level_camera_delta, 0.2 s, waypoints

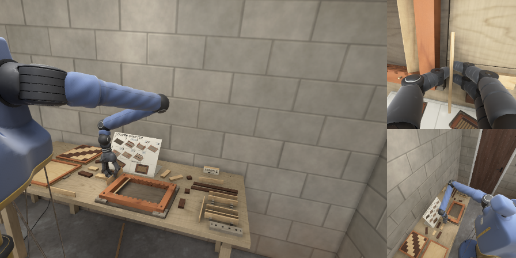R -507 730 1106, 18 98 -4, -96 19 19, 1, tips 0 -13 176, 15 10 178, -15 11 178. Base. Camera 790, 3 29 96, 100 -9 0

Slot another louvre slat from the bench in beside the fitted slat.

R510476493500500509499t500516493i500487494m500488495 B500500499
